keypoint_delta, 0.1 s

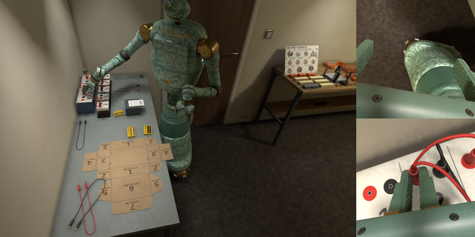R -659 897 1367, -69 72 -7, -10 0 99, 11. L 85 915 1099, -11 98 -16, -85 -1 53, 110. Base. Camera 1036, 4 64 77, 100 -6 0

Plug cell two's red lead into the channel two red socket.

R499517500499500512502500490 L500500500 B500500500
